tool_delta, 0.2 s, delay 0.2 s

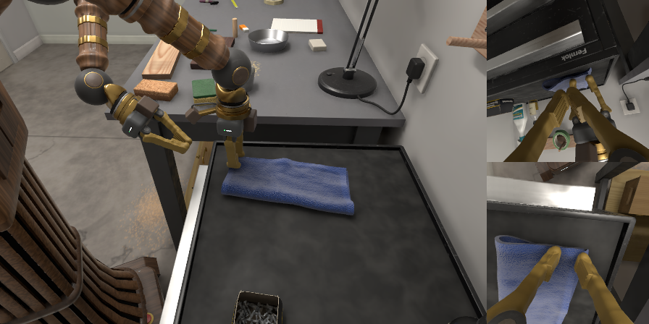R -26 453 509, 0 100 0, 23 0 97, 22. L -137 417 509, 80 57 -19, 23 0 97, 0. Camera 1353, -1 68 73, 100 2 0

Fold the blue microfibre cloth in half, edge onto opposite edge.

R500498508499500500496 L500500500
